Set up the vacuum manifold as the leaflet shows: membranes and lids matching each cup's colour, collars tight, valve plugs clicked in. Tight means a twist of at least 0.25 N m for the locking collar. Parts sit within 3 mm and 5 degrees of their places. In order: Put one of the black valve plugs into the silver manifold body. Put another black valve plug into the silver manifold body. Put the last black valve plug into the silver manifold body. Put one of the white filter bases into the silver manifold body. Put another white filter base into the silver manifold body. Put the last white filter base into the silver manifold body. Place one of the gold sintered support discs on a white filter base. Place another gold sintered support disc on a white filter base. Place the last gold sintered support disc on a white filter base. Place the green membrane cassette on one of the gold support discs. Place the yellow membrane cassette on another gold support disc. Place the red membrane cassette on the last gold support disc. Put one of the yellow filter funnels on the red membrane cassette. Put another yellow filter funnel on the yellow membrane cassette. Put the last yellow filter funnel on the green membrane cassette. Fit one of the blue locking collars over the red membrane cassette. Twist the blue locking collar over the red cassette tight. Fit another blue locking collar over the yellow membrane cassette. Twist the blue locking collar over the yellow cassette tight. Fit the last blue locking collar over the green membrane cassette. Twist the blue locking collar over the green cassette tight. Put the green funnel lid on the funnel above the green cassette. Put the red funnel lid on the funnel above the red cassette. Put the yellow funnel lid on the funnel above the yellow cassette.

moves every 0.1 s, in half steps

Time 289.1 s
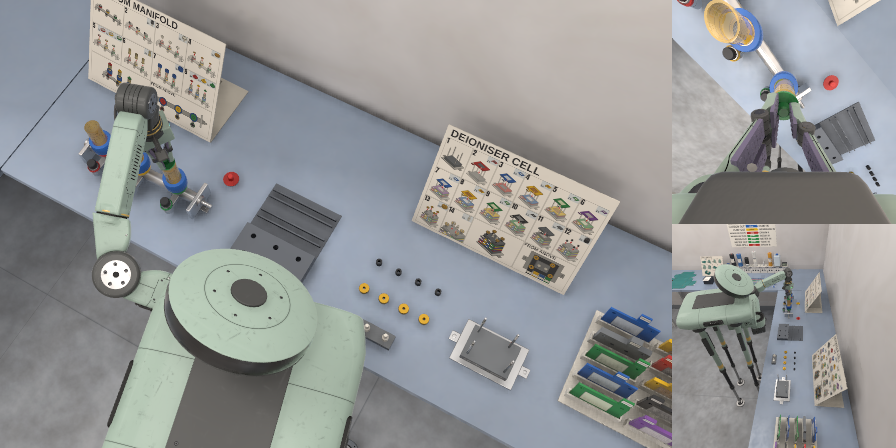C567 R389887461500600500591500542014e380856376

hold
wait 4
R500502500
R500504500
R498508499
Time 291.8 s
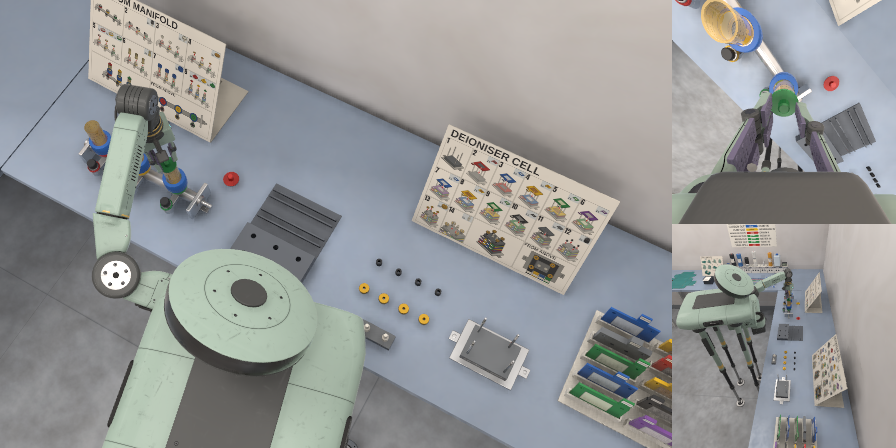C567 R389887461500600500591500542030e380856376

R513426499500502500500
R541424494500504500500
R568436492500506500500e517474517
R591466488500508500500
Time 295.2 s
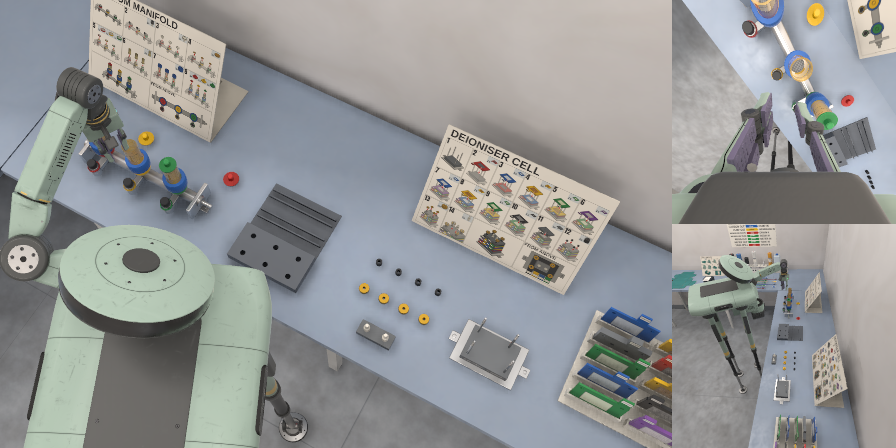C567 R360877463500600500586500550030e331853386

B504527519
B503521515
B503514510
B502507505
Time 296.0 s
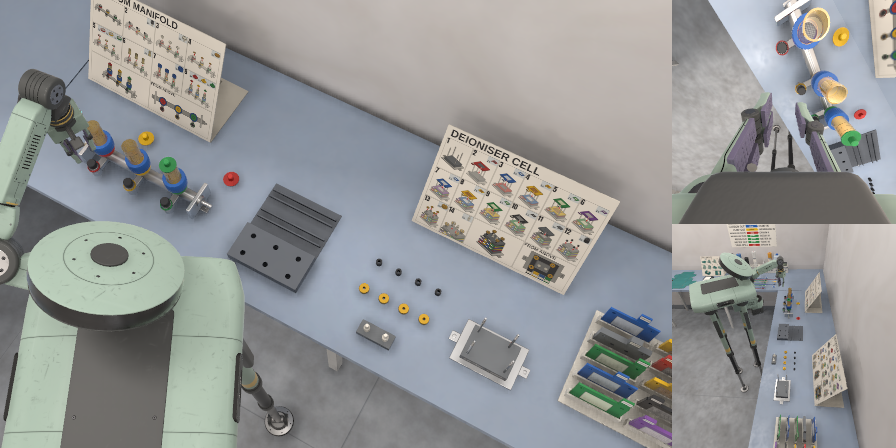C567 R343877462500600500584500554030e318853384

R500500500
R507492505e506486502
R515484512500502500500e512474509
R533486530e516474530
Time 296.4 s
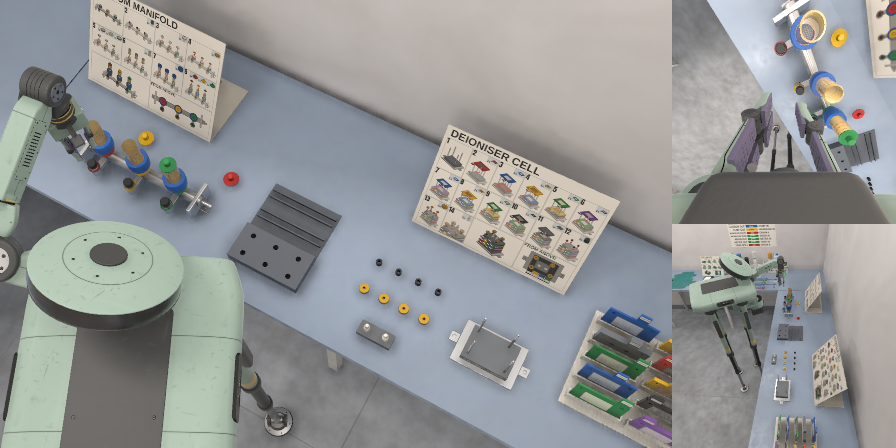C567 R344876464500600500584500554030e319850385

R552496548500504500500e520480553
R571508560500506500500
R579516561500506500500
R583524556500506500500
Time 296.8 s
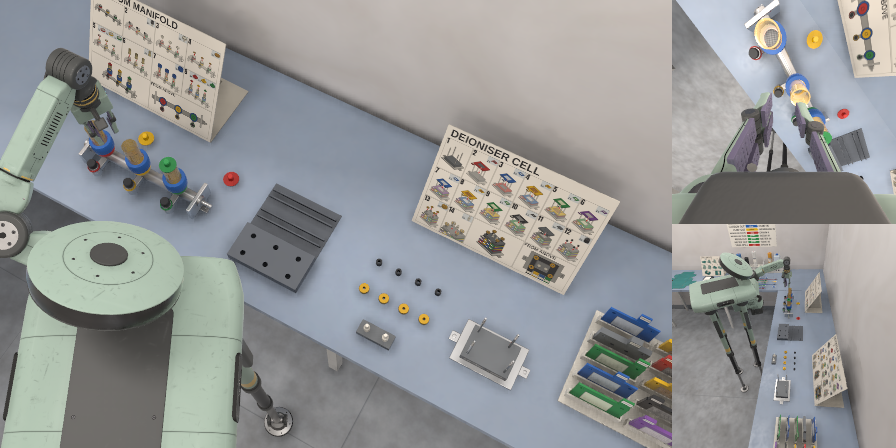C567 R358877475500600499586501551030e323847398

R588532549503508499500
R592538538503508499500
R592542527500508500500
R594546513500506500500
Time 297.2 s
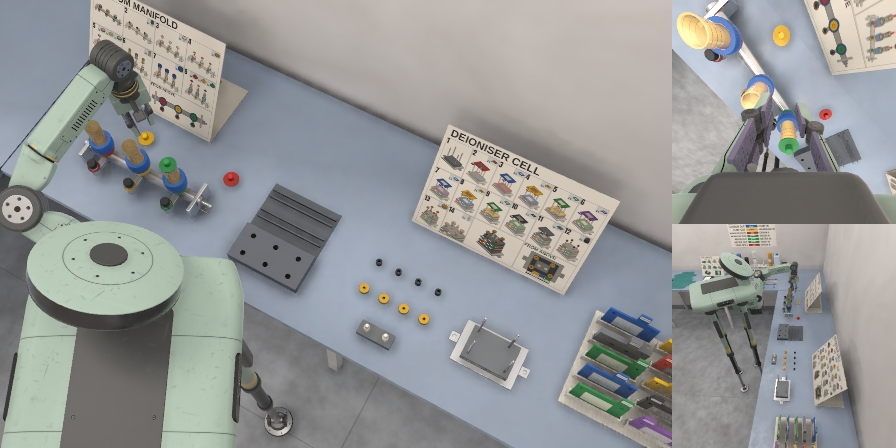C567 R377884484499600499589501546030e329848412

R594548500501506498500e520504538
R591550488503506499500
R589552481503506499500
R585556475501506498500
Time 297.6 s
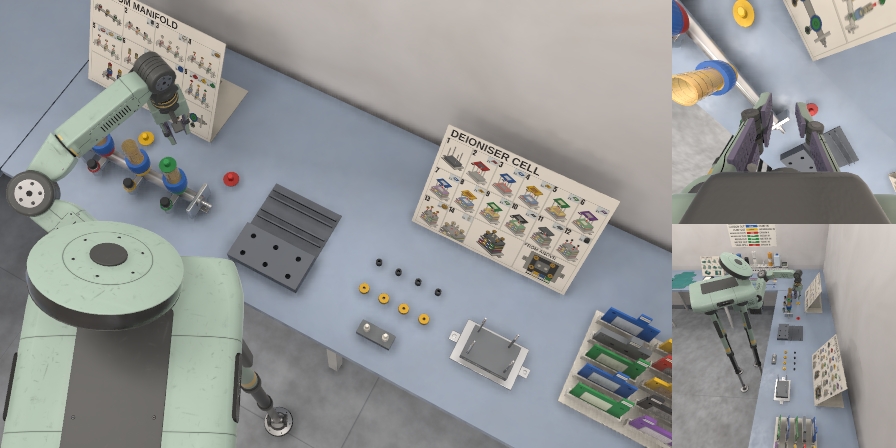C567 R397895482499600500591501542030e333849420

R581560469499506497500
R575566467501506498500
R568568468501504498500
R558572471500504500500
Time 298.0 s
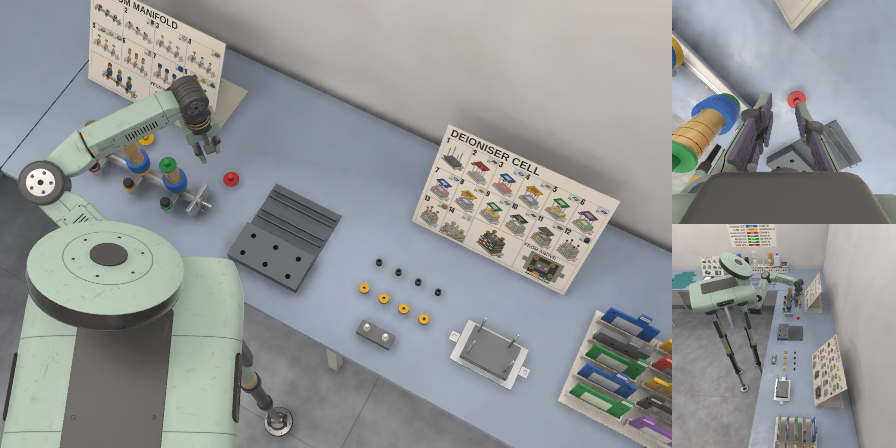C567 R413909476500600500592500539030e337853427

R548572476500504500500
R532564484
R517554489
R508538495
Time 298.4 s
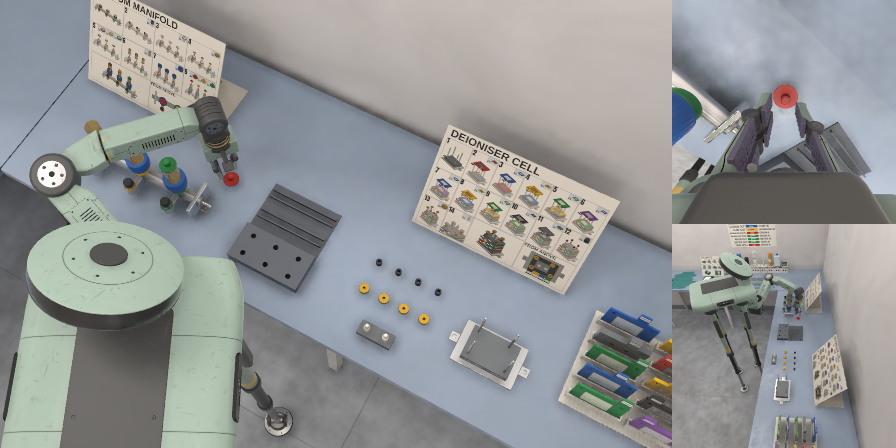C567 R421923472499600500593501537030e340857433

R503524499
R500510500
hold
hold
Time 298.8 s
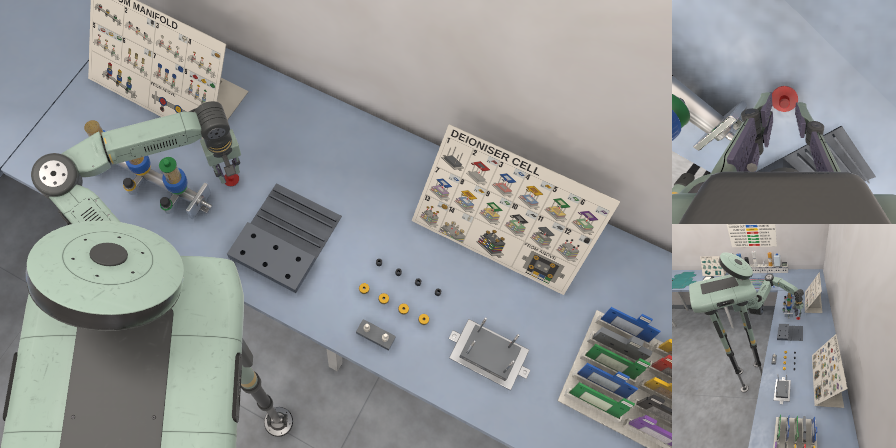C567 R421926472500600500593500537030e340859433

hold
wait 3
R500508500
R502516501
R502524501
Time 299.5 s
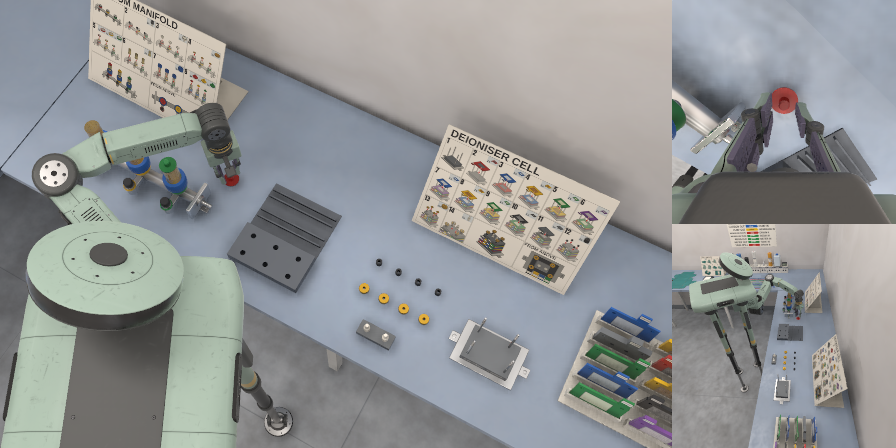C567 R421928472500600500593500537030e340859434

R500528500
R500524500
R500514500
hold
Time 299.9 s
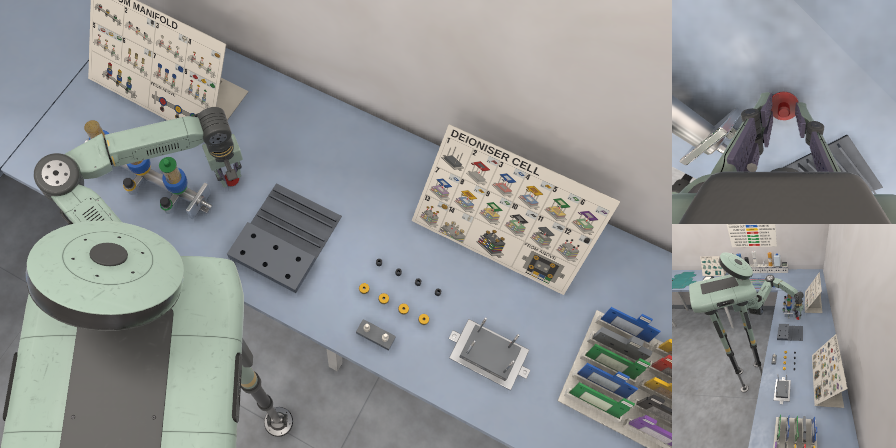C567 R421933472500600500593500537030e340862434

hold
R500500500500500500470
hold
hold
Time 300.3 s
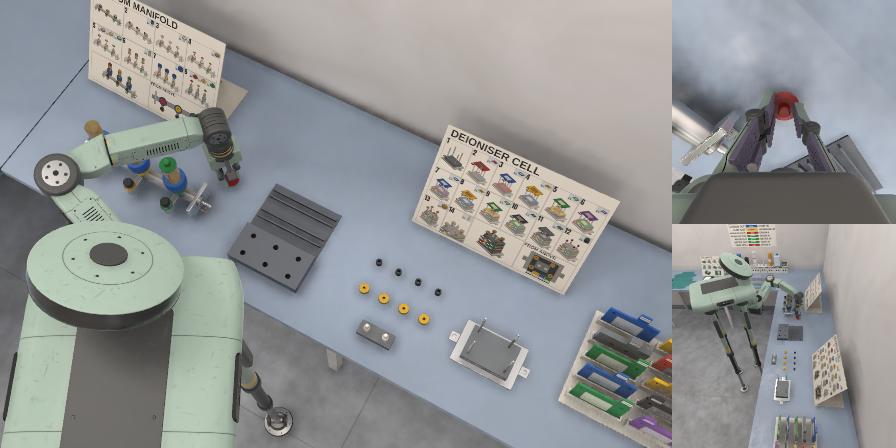C567 R421933472500600500593500537020e339862434

hold
hold
hold
hold
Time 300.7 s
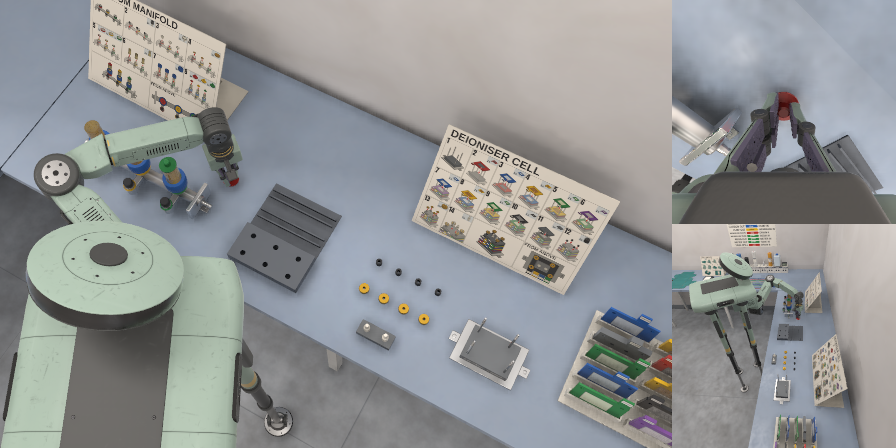C567 R421933472500600500593500537014e340862434

hold
hold
hold
R500488500
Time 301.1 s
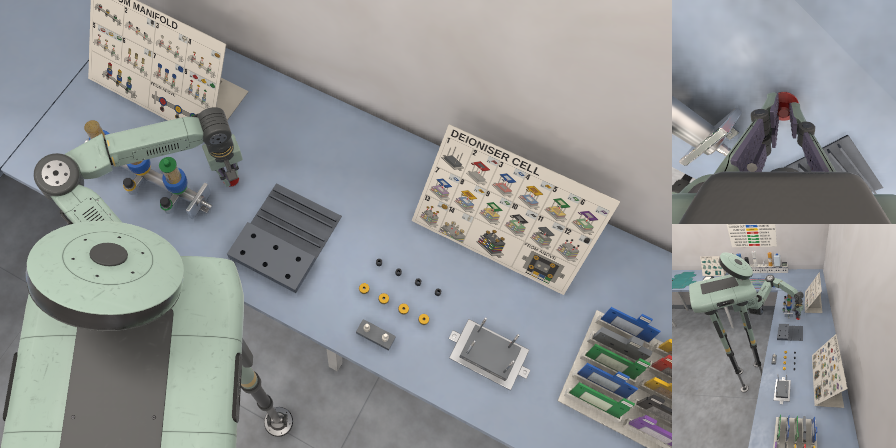C567 R421932472500600500593500537014e339862434

R498474499
R491450501e496472483
R481430505
R464416510
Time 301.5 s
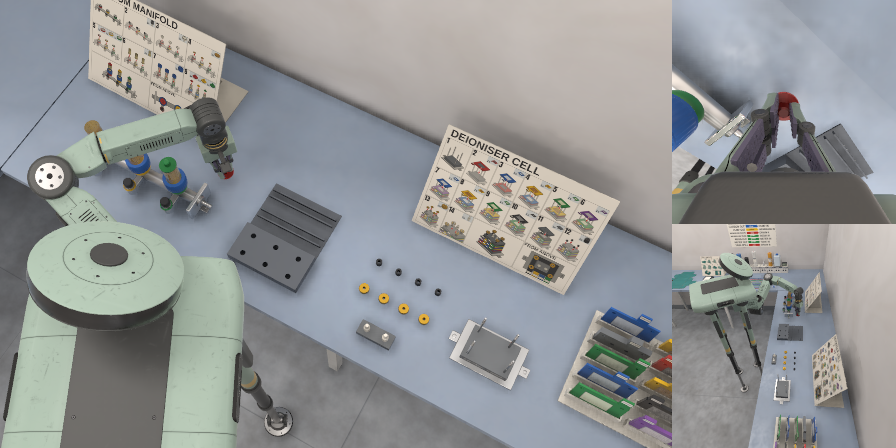C567 R418920472500600501593500537014e339857431

R451414511
R437420514
R427426517
R420434518
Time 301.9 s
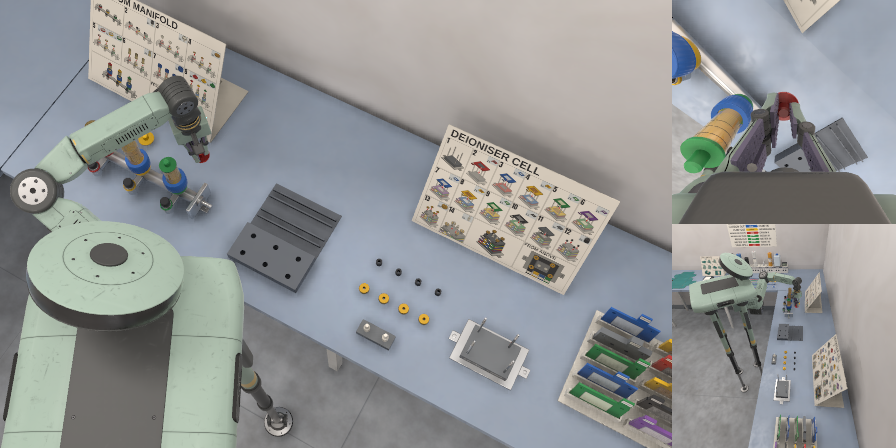C567 R404903475500600500593500537014e333852422

R416440519
R411444519
R408448520
R408456520e483494466
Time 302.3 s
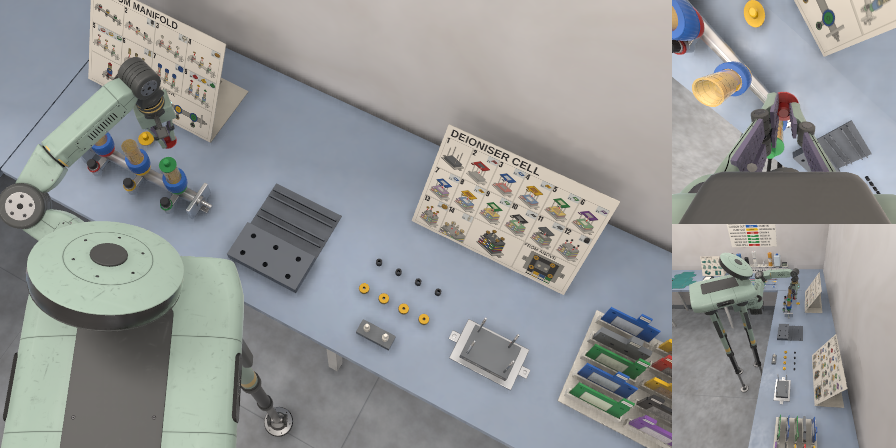C567 R385891479500600500593500537014e328851413

R404460521e486494469
R401464522e489496474
R399468523e489500479
R401476524e491502484
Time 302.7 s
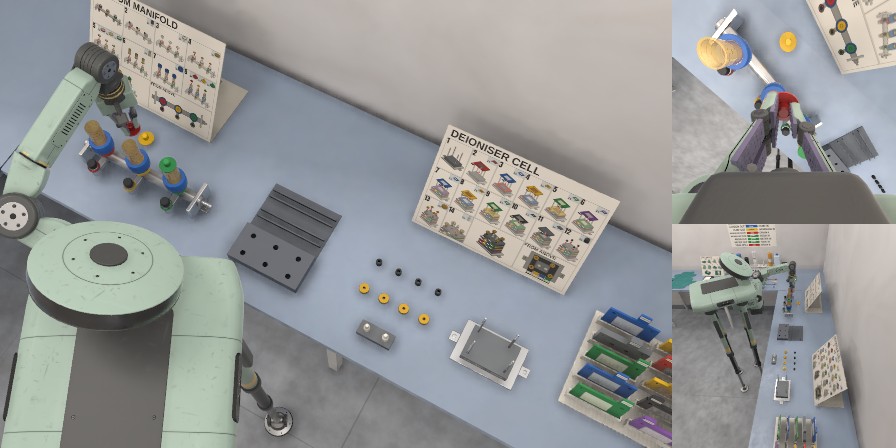C567 R364884484500600500593500537014e325850408

R399482523
R404490521
R414500518
R430514516
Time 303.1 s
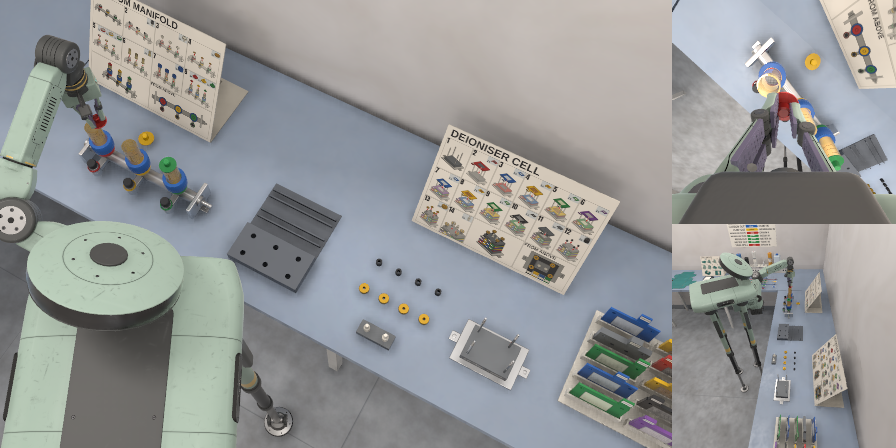C567 R344882488500600500593500537014e324852406

R450524513
R474524507
R489520502500500500500
R497510501
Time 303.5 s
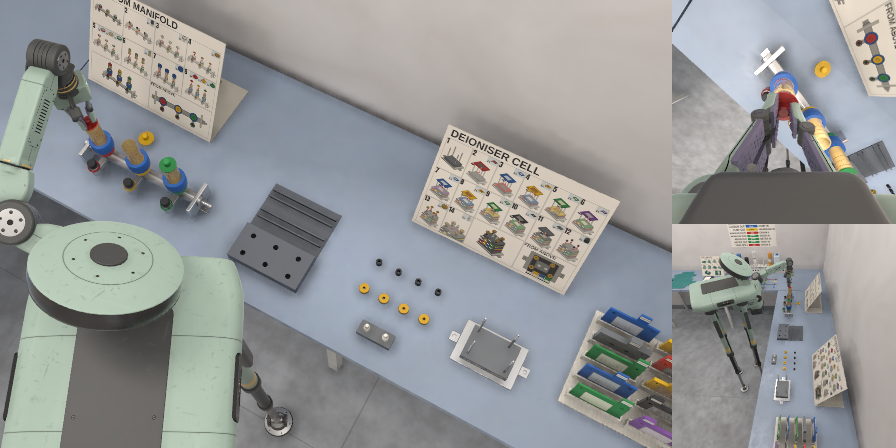C567 R339887489500600500593500537014e322855405

hold
hold
R500500500
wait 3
R500502500
R500506500
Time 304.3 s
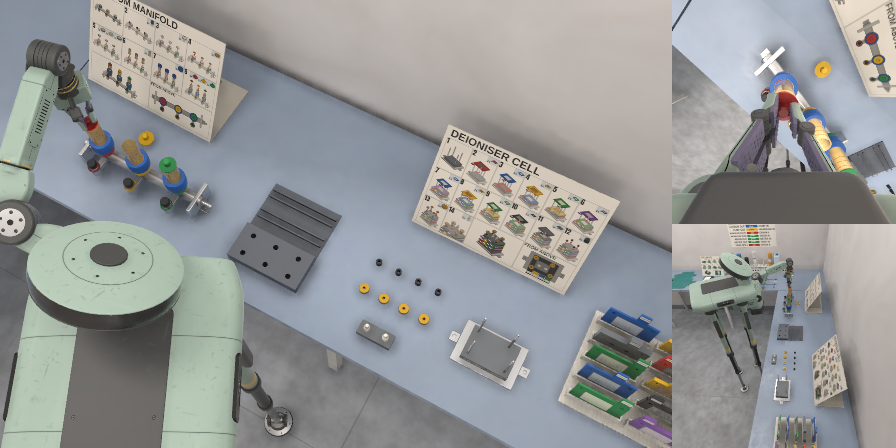C567 R339887489500600500593500537014e322855405

R500508500
R500510500
R502512501
R502512501
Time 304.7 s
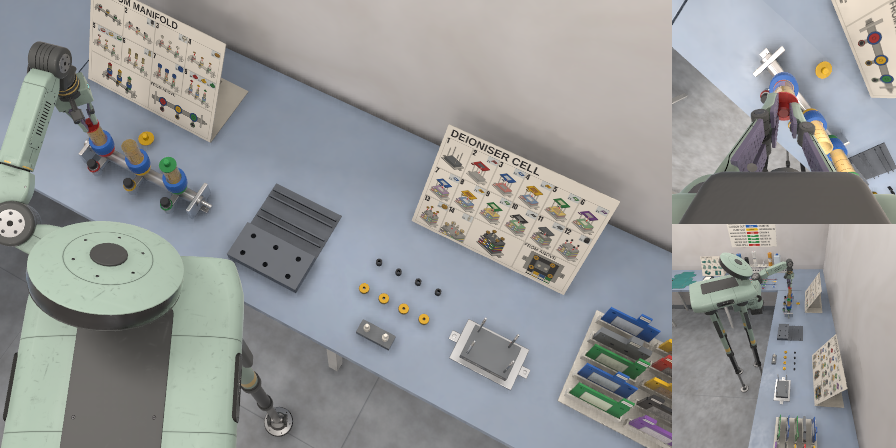C567 R339890489500600500593500537014e322856405

R500512500
R500510500
hold
hold
hold
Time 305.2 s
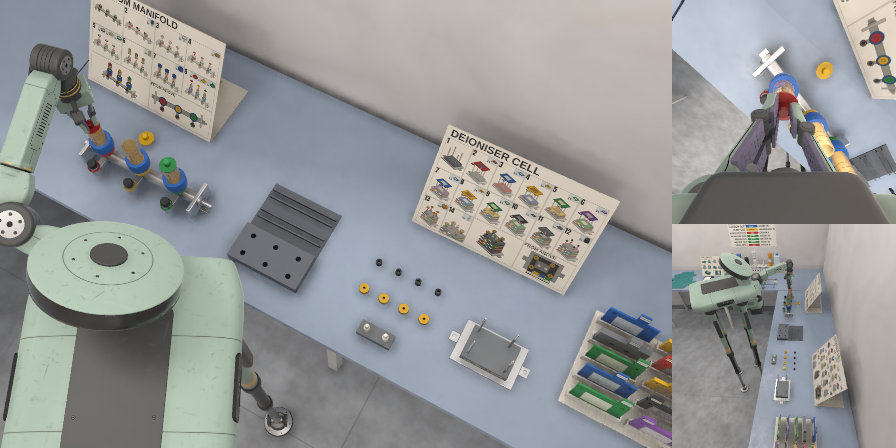C567 R339891489500600500593500537014e321857405

R500502500500500500516
hold
hold
hold
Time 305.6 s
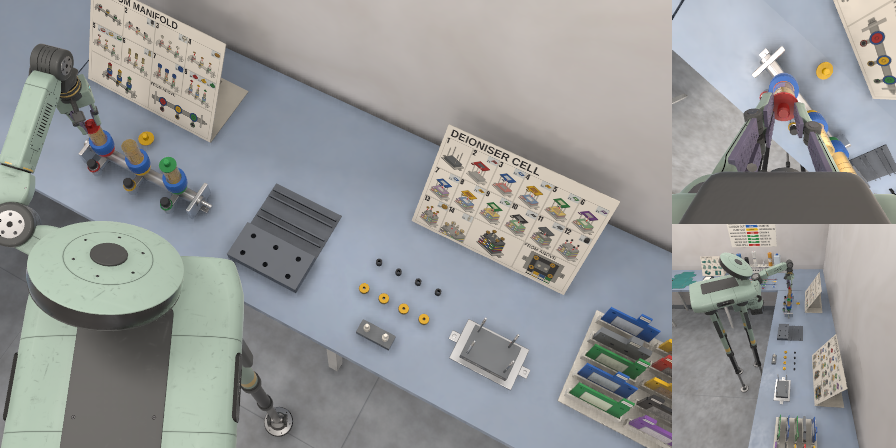C567 R339891489500600500593500537030e321857405

R500500500
hold
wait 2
R500488500
R500474500
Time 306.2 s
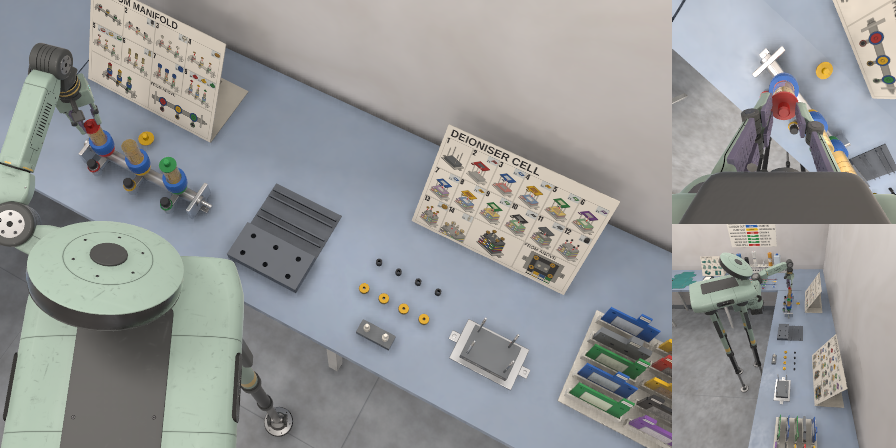C567 R339890489500600500593500537030e322857405

R503450503
R510438506500496500500
R531458519500484500500
R550494532500474500500
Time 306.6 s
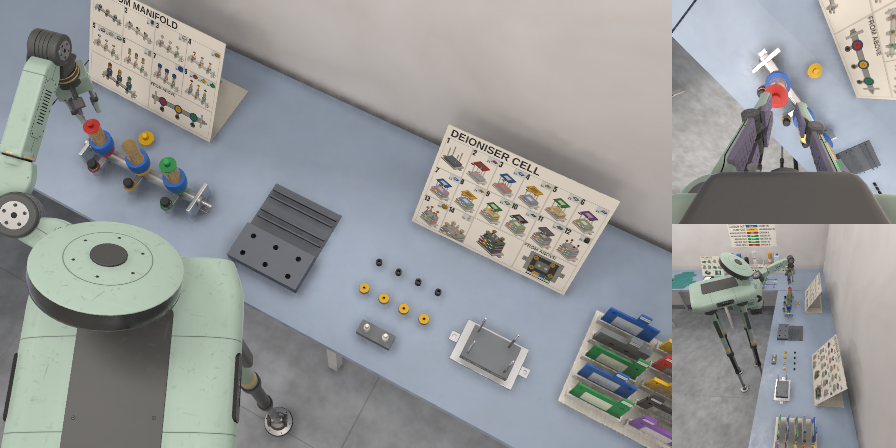C567 R344880492500600500590500544030e325852408

R556538539500470500500
R553568535500472500500
R545586528500474500500
R541592527500478500500
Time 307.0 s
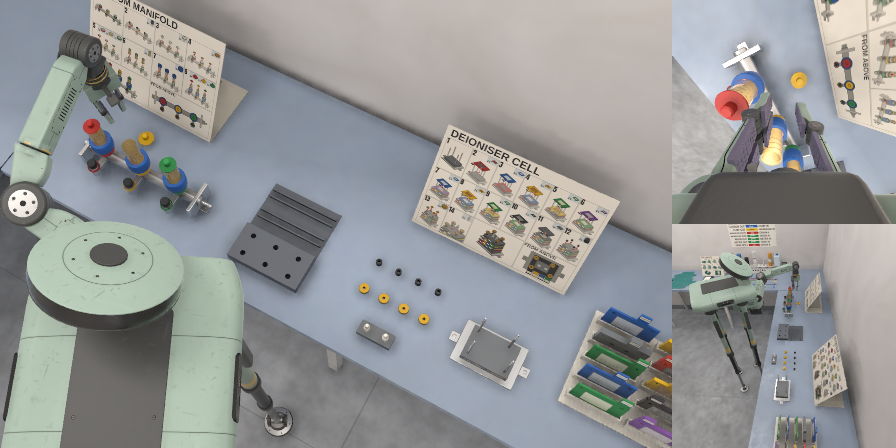C567 R354895499500600500579501561030e327855416

R534594524500482500500
R531596519501484498500
R524592516501486498500
R517582511500490500500e498528510
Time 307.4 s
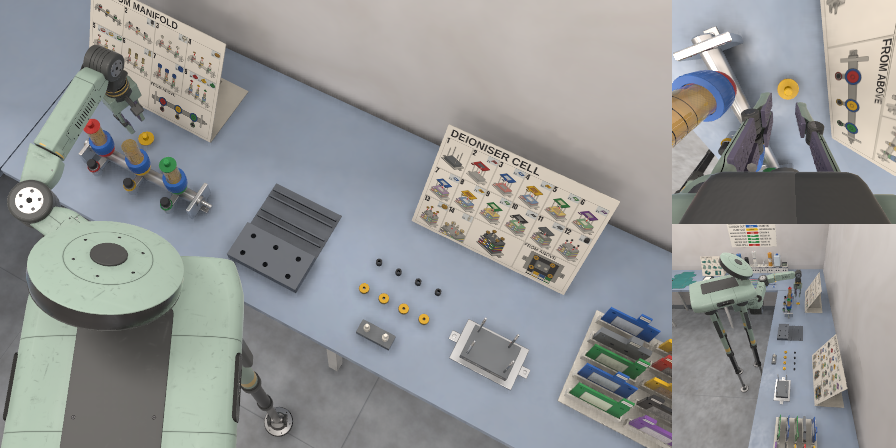C567 R360915503500600499572500570030e327864420

R512570507502494501500e496524505
R507556503
R502538501
R500522500
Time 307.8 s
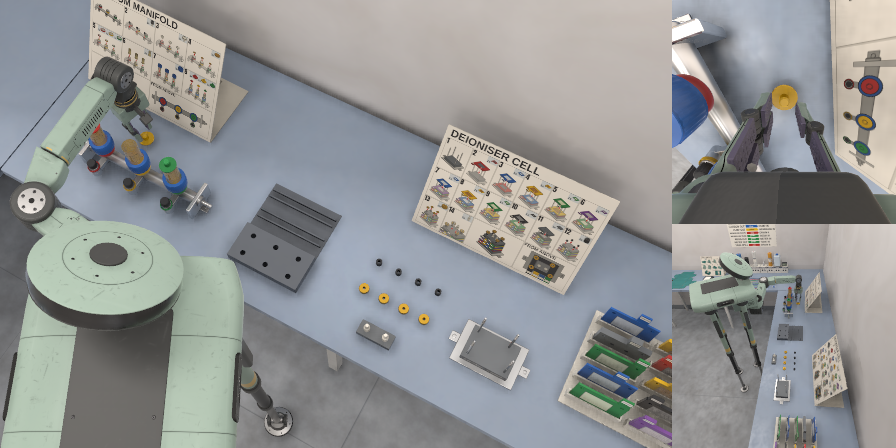C567 R361925504500600500571500571030e326869421

R499508502
R500502500
hold
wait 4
R500508500
